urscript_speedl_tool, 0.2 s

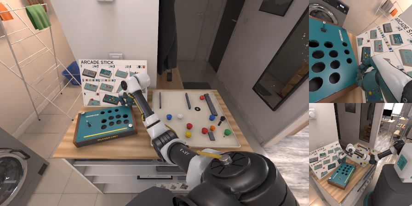R -158 535 547, 0 100 -1, -87 0 49, 13, tips 15 34 123, 24 61 125, 7 63 125, -9 41 63, -21 40 57. Base. Head -38 42. Camera 611, 1 69 73, 100 -2 0

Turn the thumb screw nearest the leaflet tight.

speedl(in_tool([0.002, 0.001, 0.002, -0.01, -0.01, 1.94]), a=5)
rq_move(255)
set_thumb([0.000, 0.000, 0.000])
set_index([0.000, 0.000, 0.000])
set_middle([0.000, 0.000, 0.000])
set_ring([0.000, 0.000, -0.007])
set_little([0.004, 0.003, -0.008])
set_base([0.000, 0.000, 0.00])
set_head([0.00, 0.00])
